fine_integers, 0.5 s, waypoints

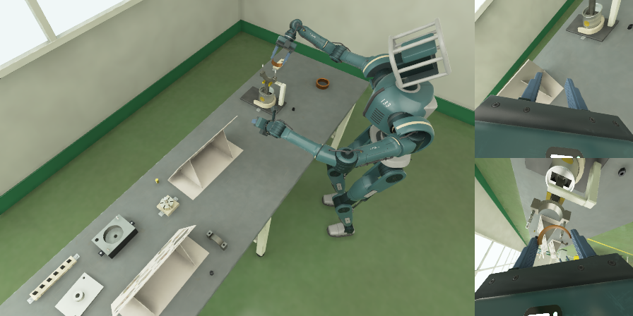R 543 -462 310, 45 55 -71, -89 20 -41, 65. L 669 24 294, 36 -72 -60, -84 3 -54, 46. Base. Camera 745 1045 1409, 2 -59 -81, -100 -2 -1
54303,-46188,31013,-16134,17211,1308,6451,66851,2373,29377,16105,-21301,13199,4574,0,0,0

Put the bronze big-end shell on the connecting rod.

54253,-46763,27306,-12408,18638,3798,5814,66857,2385,29364,16110,-21300,13198,4574,5,-5,2
